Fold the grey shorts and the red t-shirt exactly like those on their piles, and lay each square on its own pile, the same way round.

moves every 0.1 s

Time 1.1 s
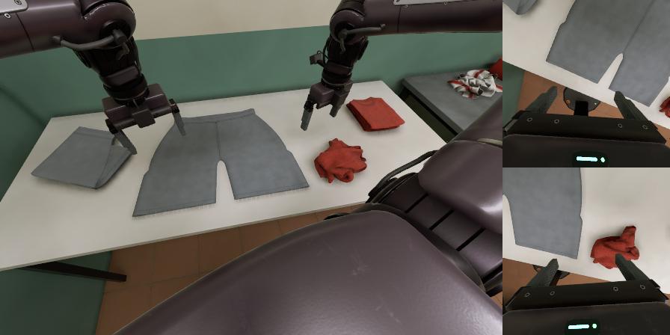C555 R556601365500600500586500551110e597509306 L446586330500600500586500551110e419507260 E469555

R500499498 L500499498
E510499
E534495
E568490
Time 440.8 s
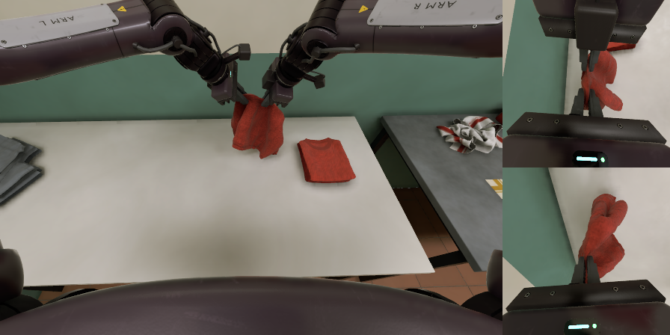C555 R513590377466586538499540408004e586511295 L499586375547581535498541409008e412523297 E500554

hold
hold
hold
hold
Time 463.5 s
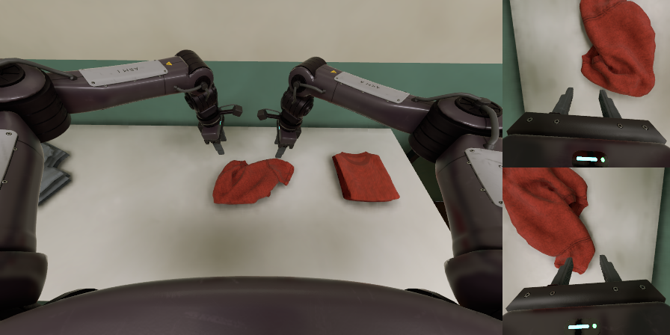C555 R527631364487599508502493600051e586551304 L478627364514599506494507400049e421538305 E500554

R505500496 L505499497 B502504501
R505499496 L504499497 B502502500
L503499497 B501501500
hold
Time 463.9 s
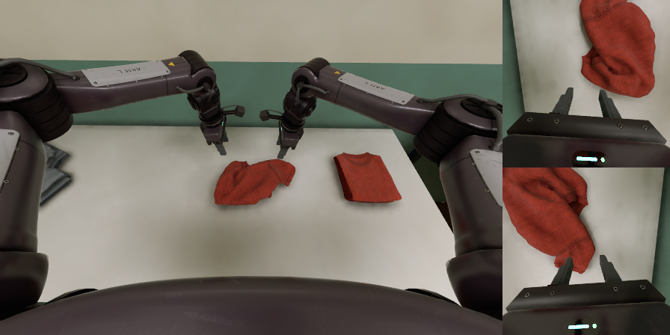C555 R529631363487599508502493600051e587551304 L479627364514599506494507400049e422538305 E500554

hold
hold
R499503500499498499500 L502504499499500500500
R498507501498497498497e485498505 L506510500498500501500
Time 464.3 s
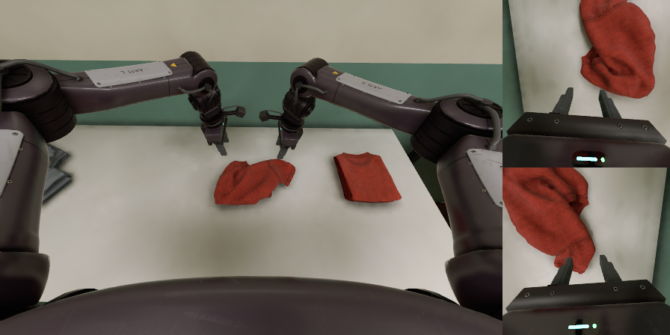C555 R528632364488599506500494600051e586551304 L480628364514599505494506400049e422538306 E500554

R497510502498495498500e482494506 L508515502497500502500
R498511503498494498500e479493508 L509518502497500502497
R498512504497494497500e473496507 L510519502497500501500
R497514503497494497500e471498506 L510520501497500501500
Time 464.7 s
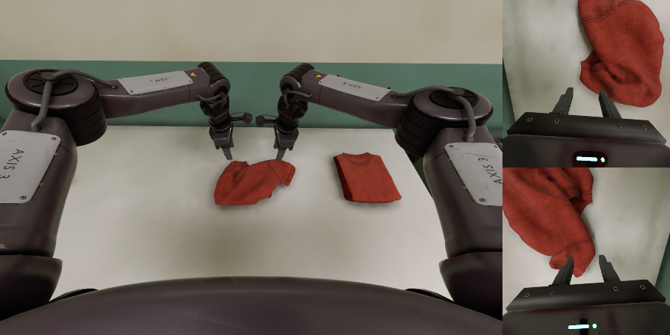C555 R527638365491600501492499600048e578549307 L484637365511599500494500400049e431542308 E500554

R496512503498493497500e472502506 L510519502497500502500
R497511503498494497500e471504505 L510517502497500502500
R498512501497495498500 L508515501497501502500
R499508501498496498497 L506511501498500501500
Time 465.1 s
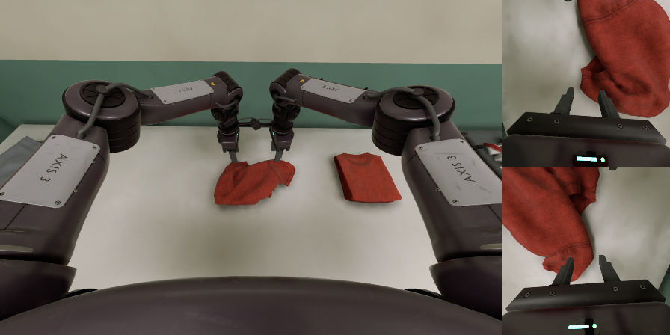C555 R526643367495600496483503599048e567550309 L488644367508600495494495400046e444548310 E500554

R499504500 L503506500
R499500498500499500497 L501502498500500500500
R500499497500500500497 L500499497500500500497
R501499498500500500500
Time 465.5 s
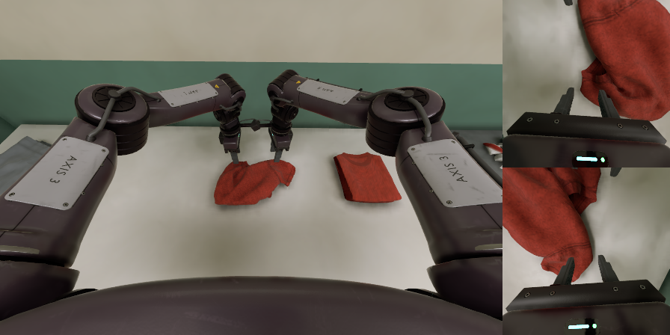C555 R526644367496600496482503598045e565551309 L489646367508599494494495400046e447550310 E500554

hold
hold
hold
L499499498
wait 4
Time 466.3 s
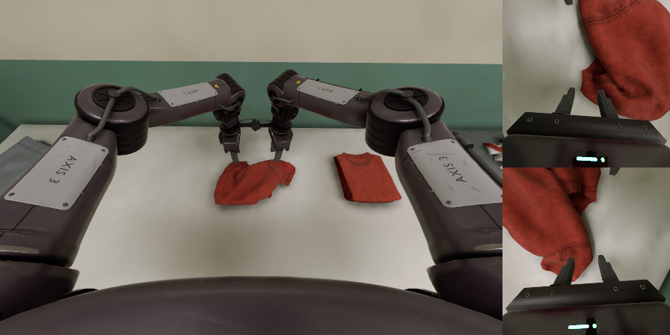C555 R526644367495600496482504598045e565551309 L488645367508599494494495400043e447550310 E500554

R500499497 L498500497
hold
hold
hold
R500502497 L500502498
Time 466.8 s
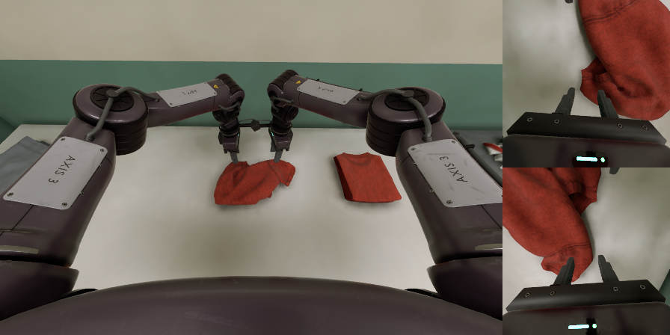C555 R526644367495600496482504598045e565551309 L488646367508599494494495400043e446550310 E500554

R500506497 L500505498
R500510498 L499508497
R500511498 L499509497
R500512498 L499510497
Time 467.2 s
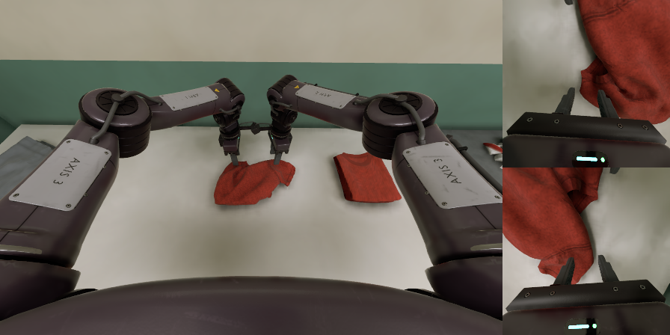C555 R526647367495600495482504598045e564553309 L488648367508599494494495400043e447552309 E500554

R500512498 L500511498
R500512497 L500511498
R500511498 L499510497
R500510498 L499507497
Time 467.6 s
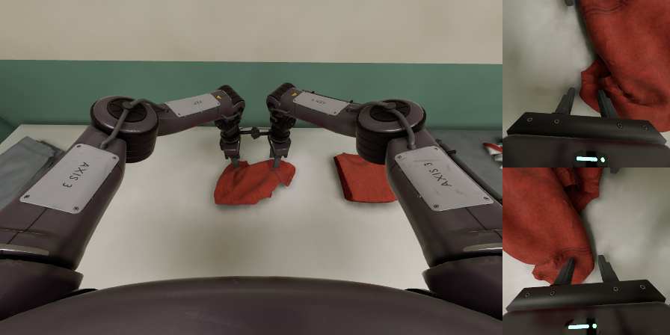C555 R526654367495600495482504598045e562556309 L488654366508599494494495400043e448555309 E500554

R500507498 L500506498
R500503497
hold
hold
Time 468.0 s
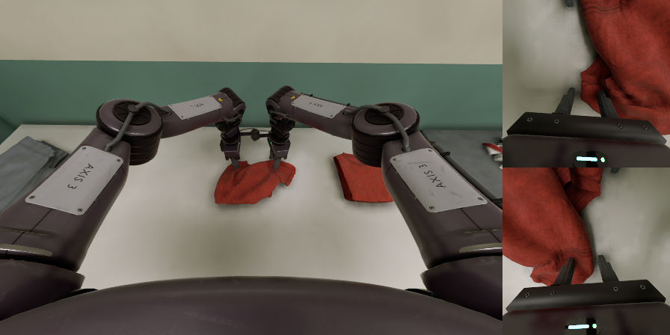C555 R526655367495600495482504598045e561557309 L488655367508599494494495400043e450556310 E500554

hold
hold
R500502498501500500483 L500502498500501500485
hold
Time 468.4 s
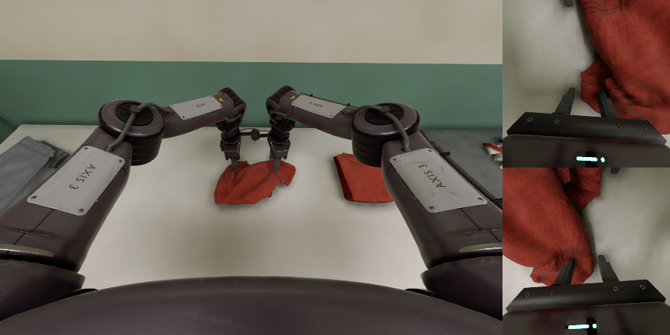C555 R526655367495600495482504598045e561557309 L488655367508599494493494400043e450556309 E500554

hold
hold
hold
hold
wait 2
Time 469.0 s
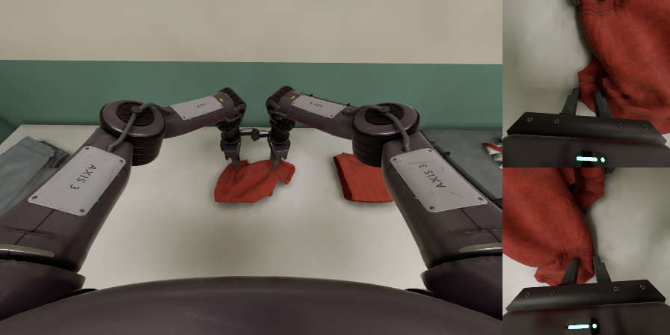C554 R526655367495600495482504598028e561557309 L488655367508599494493494400028e451556310 E500554

R500503499500500500490 L499502498501500500490
R500503499500500500490 L499502498501500500490
R500502499501500500490 L499502499500500500490
hold
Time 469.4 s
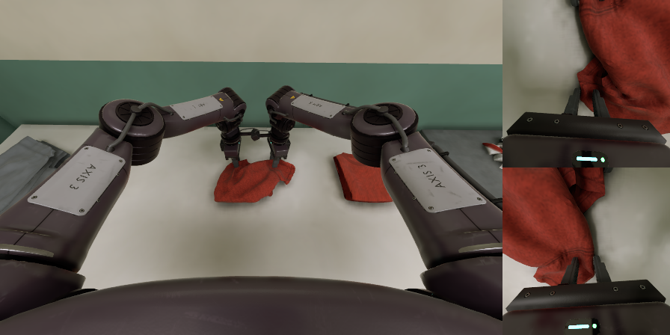C554 R526655367495600495481504598022e561558309 L488655367508599494493494400019e451556310 E500554

L500502498501500500492
R501503500501500499497
hold
hold
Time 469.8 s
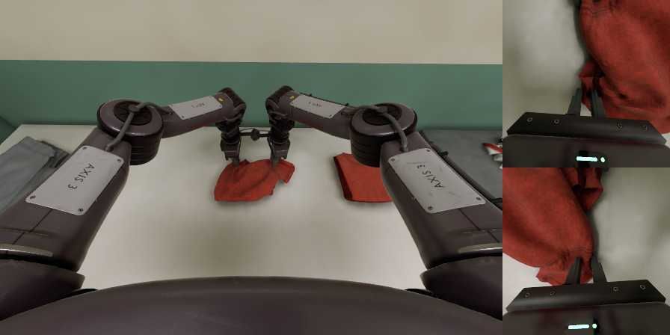C554 R526655367496600495481504598019e560558309 L488655367508600494493495400015e450556310 E500554

hold
hold
R501503499501501500497
hold
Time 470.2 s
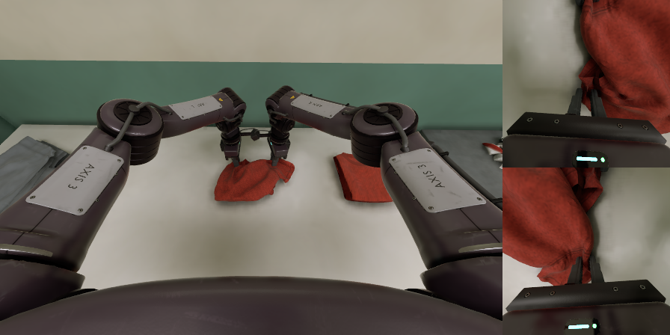C554 R526655367495600495482504598013e561558309 L488655367508600494493495400015e450556310 E500554

R501503499500500500493 L499502499500500499492
R501503499500500500493 L499502499500500499492
L499502499500499500492
hold
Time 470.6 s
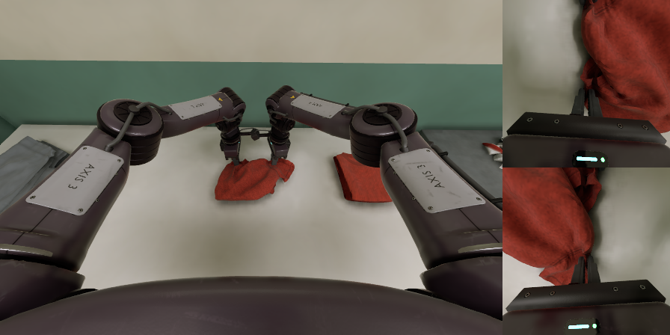C554 R526655368495600495482504598005e560558309 L488655367508599494494495400006e450556310 E500554

hold
L500502498500500500495
hold
hold
hold
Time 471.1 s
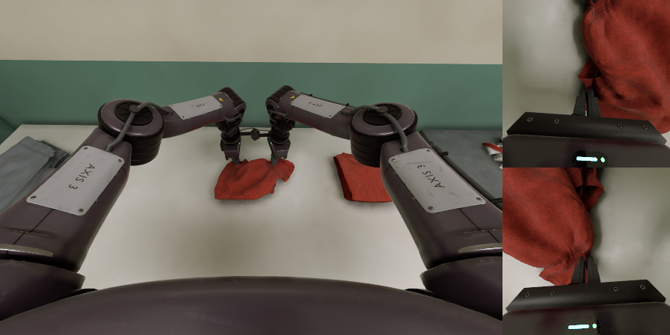C554 R526655368495600495482504598005e560558309 L488655367508600494494495400003e450556310 E500554

hold
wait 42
R501496498502501500500 L498496498502500500500
R501489497504502500500 L497489498504500499500
R501482497505503500500 L497482498505500499500
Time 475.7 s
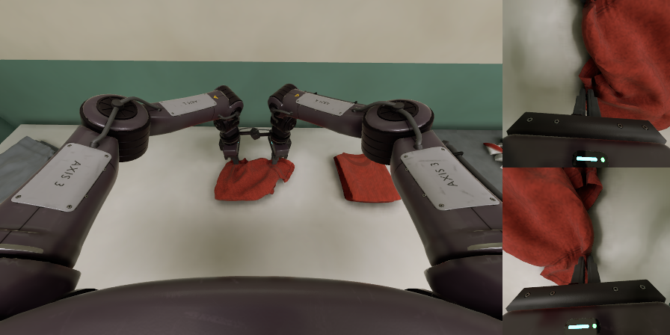C555 R526652366495600498484501599005e565556308 L488652366509600498494498400003e445554309 E500554

R500477496506504500500 L497476496506500499500
R501474494507505501500 L496473495507500500500
R502473494507505501500 L495472496507500500500
R503472494506505501500 L496472496507500499500
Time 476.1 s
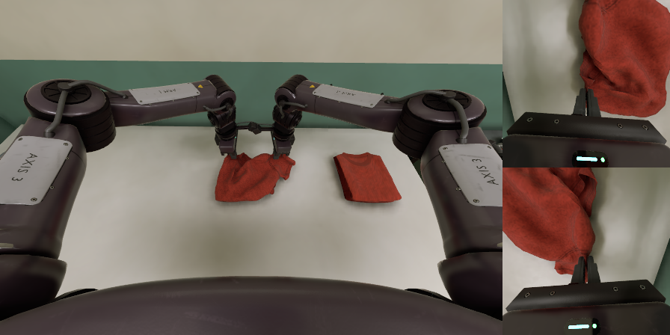C555 R526643365494600508490492599005e577550307 L486642366509599507494507400003e433547309 E500554

R503472494506505501500 L495472496506500499500e481483495
R504473493505505500500e515486495 L493473496505500500500e484482495
R505474492504505500500 L493473494505500500500
R506474491505504500500 L493473494505500500500
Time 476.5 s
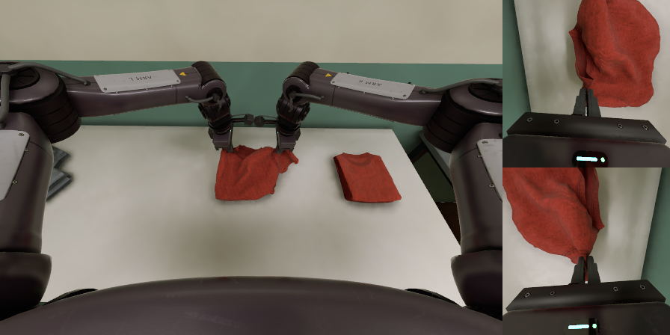C555 R528629362495598517499483598005e586544304 L483629364510598516494517402003e424539306 E500554

R506477490505504500500 L492476493504500500500
R506479490504504500500 L492477494504500500500
R506481491503504500500 L493480494503500500500
R505485492503503500500e508491495 L494483494503500499500
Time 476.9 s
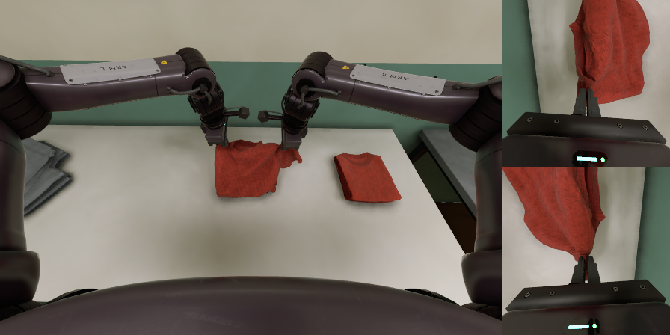C555 R531621359496597524504477597005e593541301 L480619362510597522494522403003e417535303 E500554

R504488494502502500500e505489496 L495487495503500500500
R503493495501501500500 L497492497
hold
R500500499
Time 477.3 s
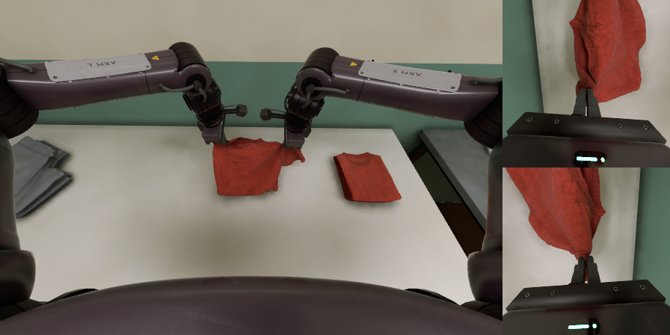C555 R532618357496597525505475597005e595537300 L479617361510597524494524403003e414533301 E500554

hold
hold
L500499498
hold
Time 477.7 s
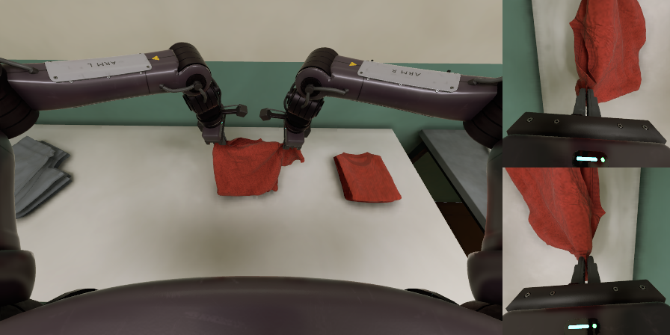C555 R532618357496597525505475597005e595537300 L479617361510597523494524403003e414533301 E500554

R499499499
L500499499
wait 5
L500499499
R501498499 L500497499
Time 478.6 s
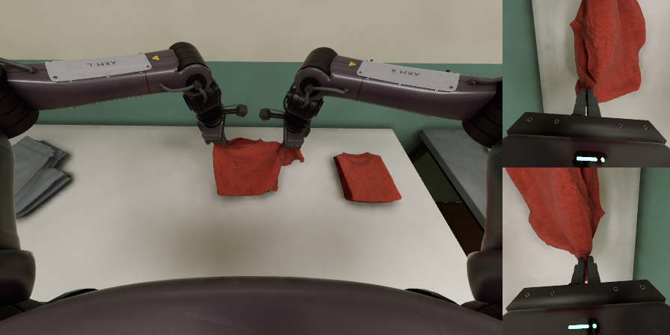C555 R532618357496597525505475597005e594537300 L479617361510597523494524403003e414533301 E500554

R501492499 L499491499501500500500
R501486499501500501500e500489498 L499484499
R501481499502500501500e501482496 L498479499502500500500
R501479499502500501500e501484496 L497477499502499500500
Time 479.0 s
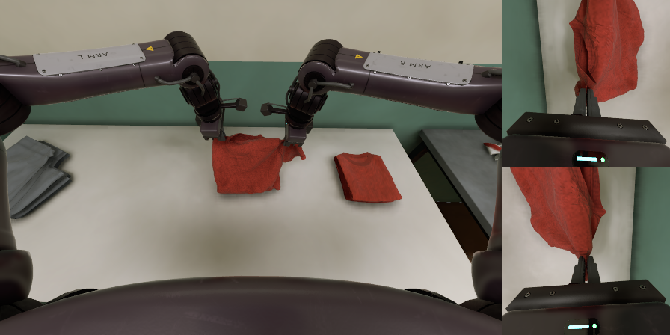C555 R532613358495596526505474596005e595533298 L479611361510596525494526404003e413530300 E500554

R501477499502500501500e500484496 L497475500502499500500
R502475501502500501500e501483494 L497472501502500500500e501485496
R502473501502500502500e502484493 L497470501503500500500e502477494
R501471501502499502500e502482492 L497468501503500501500e503478493
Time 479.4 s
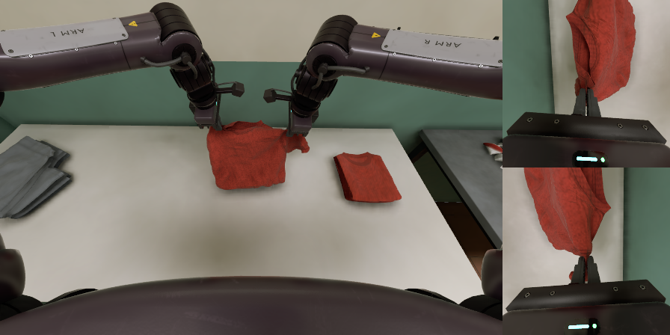C555 R533602358493595529506471596005e597525295 L478599362510595528495529404003e412523297 E500554

R501469501503499502500e501481492 L497466501503500501500e504479493
R502468501503500502500e501484492 L497466501e505477492
R501467502502500502500e500483492 L497465502502500500500e505479492
R501467502502500502500e498481491 L498464503503500500500e505482492
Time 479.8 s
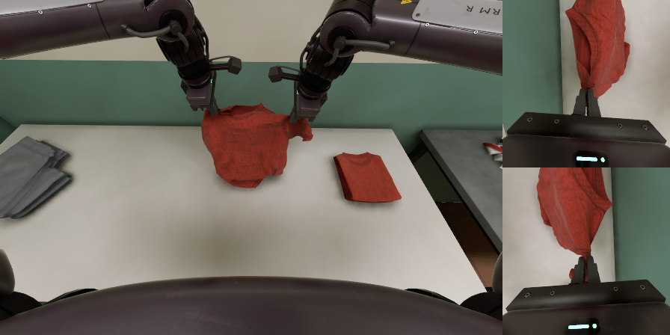C555 R533589360490594533506468595005e598517291 L476584363510595531494532405003e413513293 E500554

R501466503503499501500e498483491 L498463503504499500500e506479490
R501465503503499501500e499487493 L497463502504499501500e507479490
R500464503504500501500e499489494 L497463503504500501500e508480490
R500465503504500501500e496484491 L498464504503500500500e510479489
